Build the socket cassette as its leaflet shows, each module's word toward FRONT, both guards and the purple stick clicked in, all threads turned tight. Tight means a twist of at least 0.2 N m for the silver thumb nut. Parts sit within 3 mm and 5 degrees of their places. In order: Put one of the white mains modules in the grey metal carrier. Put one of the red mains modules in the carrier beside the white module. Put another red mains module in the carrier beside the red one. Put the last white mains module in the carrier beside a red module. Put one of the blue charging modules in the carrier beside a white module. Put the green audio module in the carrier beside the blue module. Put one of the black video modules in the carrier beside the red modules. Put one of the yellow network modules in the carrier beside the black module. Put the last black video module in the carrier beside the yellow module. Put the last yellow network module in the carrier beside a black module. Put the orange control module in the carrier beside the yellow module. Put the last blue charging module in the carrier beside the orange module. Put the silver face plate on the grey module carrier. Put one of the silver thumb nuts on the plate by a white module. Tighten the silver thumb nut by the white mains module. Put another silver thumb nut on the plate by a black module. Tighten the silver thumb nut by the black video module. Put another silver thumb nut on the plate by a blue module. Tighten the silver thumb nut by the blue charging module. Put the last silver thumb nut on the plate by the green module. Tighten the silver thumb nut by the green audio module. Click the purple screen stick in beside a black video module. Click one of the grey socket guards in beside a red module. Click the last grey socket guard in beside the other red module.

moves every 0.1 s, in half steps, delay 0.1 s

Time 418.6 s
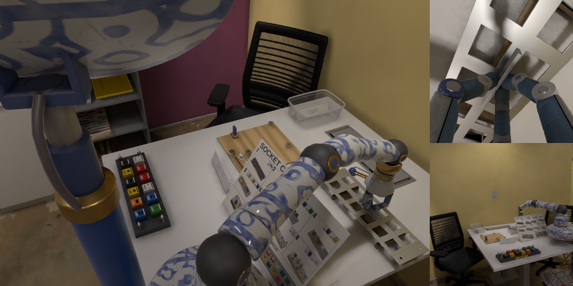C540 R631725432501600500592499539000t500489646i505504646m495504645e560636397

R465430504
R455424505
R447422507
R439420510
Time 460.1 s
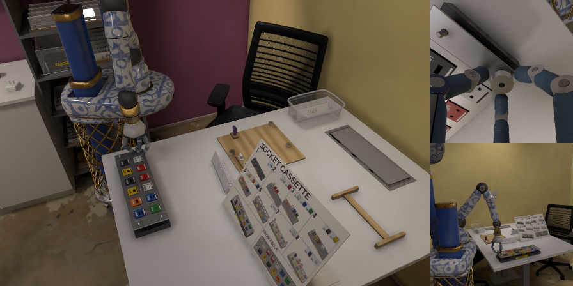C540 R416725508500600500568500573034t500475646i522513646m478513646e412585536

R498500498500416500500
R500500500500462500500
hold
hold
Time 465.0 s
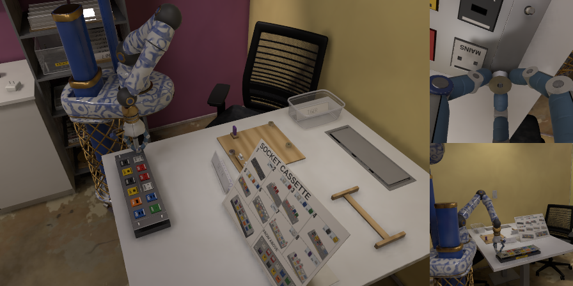C540 R415725509500600499467501594024t500478646i518510646m483509645e456600545

R500500502500394500500t500498500i502501500m498501500
R500498500500386502500
R500498500500384502500i502501500m497502500
R500500500500384500500t500499500i502501500e472482494
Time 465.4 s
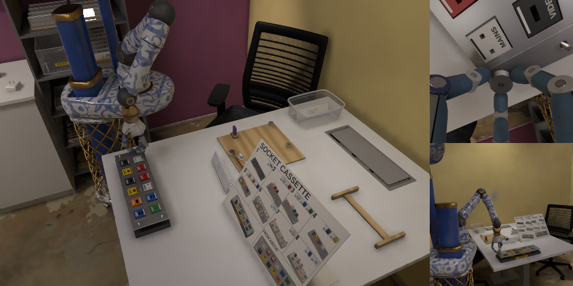C540 R415725509500600500410500543029t500476646i520511646m482510645e450596544

R500500500500386500500
R500498498500386500500i501501501m499501501
R500498498500384500500m499501501
R500500500500384500500m499501501
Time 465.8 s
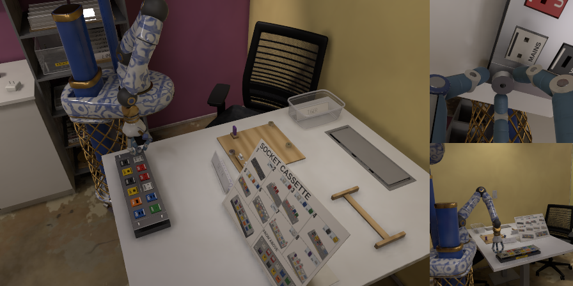C540 R415725509500600500408500461032t500475646i521512646m479512646e443592542

R500500500500384500500
R500498500500386500500t500499501
R500498500500386500500
R500500500500384500500
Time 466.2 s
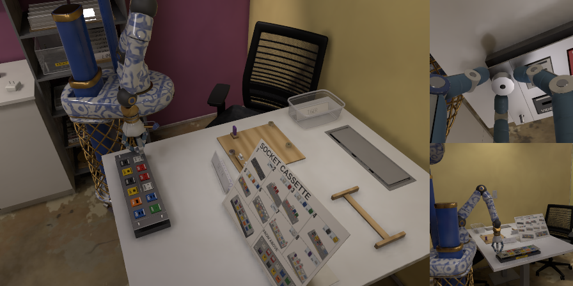C540 R415725509500600500468500405033t500475646i522512647m479512646e434588540

R500500500500384502500
R500500498500386502500e472492494
R500500500500386500500
R500500500500384500500
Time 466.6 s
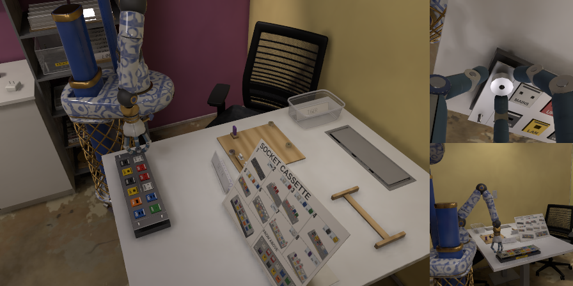C540 R415725509500600499551500414034t500474647i522512647m479512646e426586538

R498498500500384502500
R500498500500386502500
R500500500500386500500
R500500500500386500500
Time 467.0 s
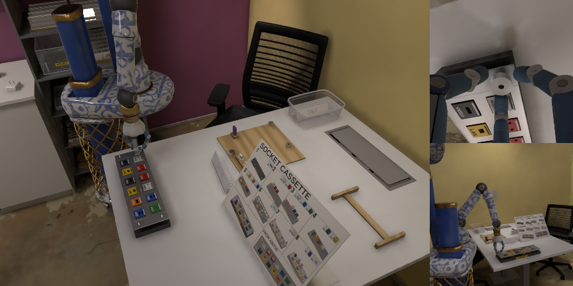C540 R415725509500600499598500483034t500474647i522512647m479512646e418585537

R500500500500388502500
R500498500500386502500e482498497
R500498500500386500500
R500500500500386500500
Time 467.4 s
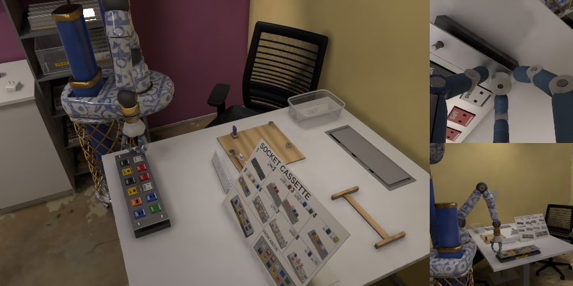C540 R415725509500600500578500562034t500474647i522512647m479512646e413585536

R500500500500394502500
R500500500500432502500
hold
hold
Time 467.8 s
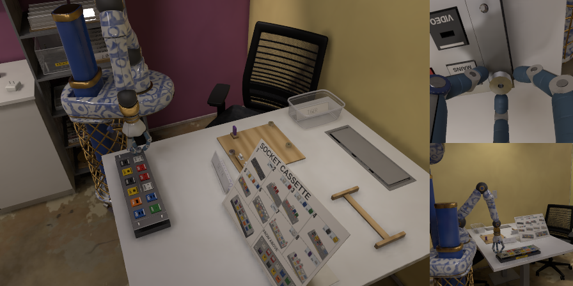C540 R415725509500600500527500596034t500474647i522512647m479512646e410585536

hold
Rt500506500i495498500m504498500
R502498498500502498500
R502498498500504500500t500506500i495498500m504498500
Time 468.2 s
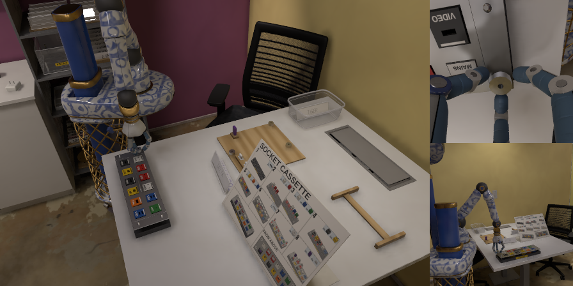C540 R415725509500600500528500596027t500479647i519511647m481511647e409585536

R500498500500504500500t500506500i495497500m504498500
R502500500500504500500t500501500i499499500m504498500
R500500500500508500500t500503499i498498499m501499500
R500500500500522500500t500507497i493496496m505497497
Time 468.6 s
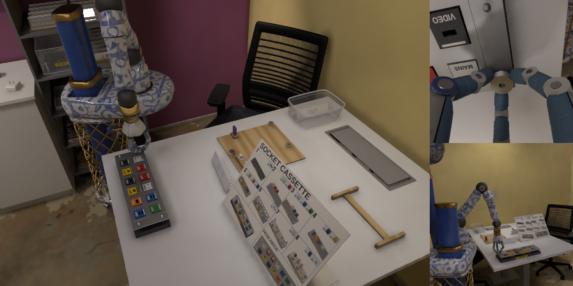C540 R415724509500600500532500595023t500480648i518510647m484510647e410585536

R500500500500542500500t500511495i487493493m510494494
R500500502500576498500t500509495i488494494m508494495
R502500502500602498500t500508496i489495495
R502498502500614500500t500509496i488495495m509494496
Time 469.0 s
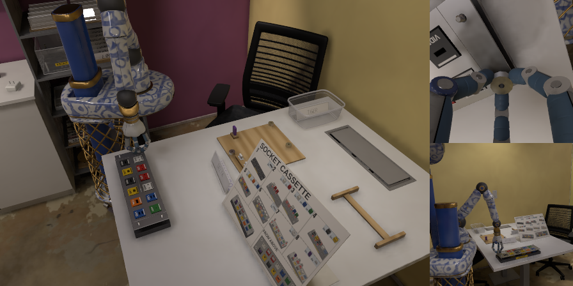C540 R415725509500600500574500567021t500481647i517509646m484509646e413585536

R502498500500618500500t500511496i487495494m510493495e537502508
R500500500500618498500t500512495i485494493m512493494
R502500500500616498500
R502498500500616500500
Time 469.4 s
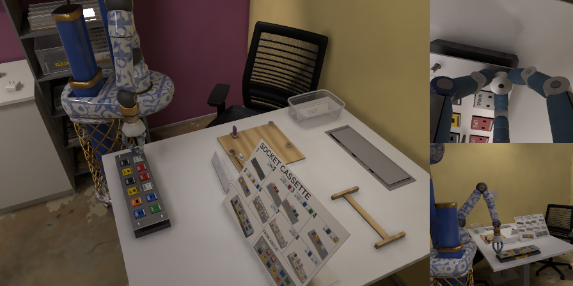C540 R415725509500600499599500487020t500482647i516509646m484509646e419585537

R502498500502618500500i486494493
R502500500500616498500e538506506
R500500500500618498500
R502500502500616498500
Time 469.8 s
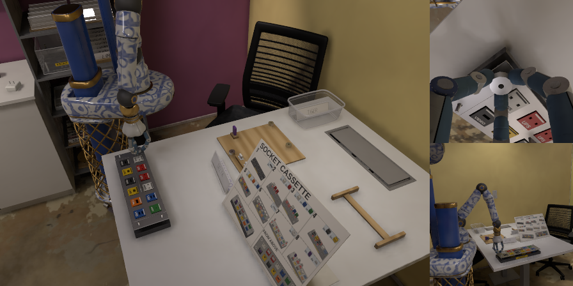C540 R415725509500600500554500416020t500482647i516509646m484509646e427587539

R502500502500616500500
R500500500500618500500
R500500500500616500500
R500500500500616498500
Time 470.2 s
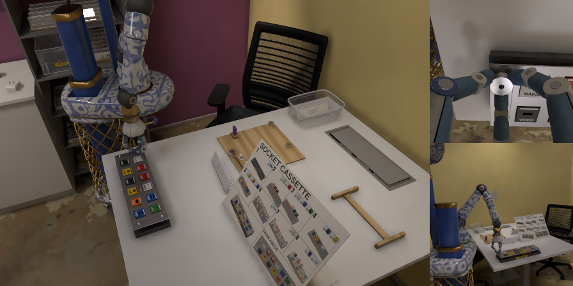C540 R415725509500600500471500404020t500482646i516509646m484509646e436589540

R500500502500616498500
R500500502500616500500m513491493
R500500502500616500500e545522511
R500500502500616500500
